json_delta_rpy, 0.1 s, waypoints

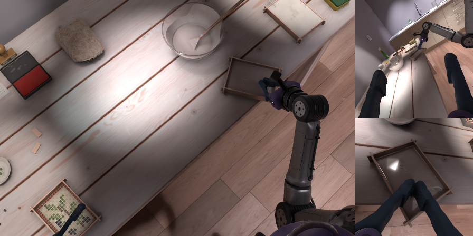R 481 -467 819, 74 -15 -65, -19 -98 0, 0. L 446 158 1024, -1 -100 -7, -96 3 -29, 100. Camera 254 77 1929, 27 -23 -93, -67 -74 -2

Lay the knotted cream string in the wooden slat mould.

{"right": {"position": {"x": -4.7, "y": 5.4, "z": -10.7}, "grip": 0.01}, "left": {"position": {"x": 0.0, "y": 0.1, "z": -0.2}}}
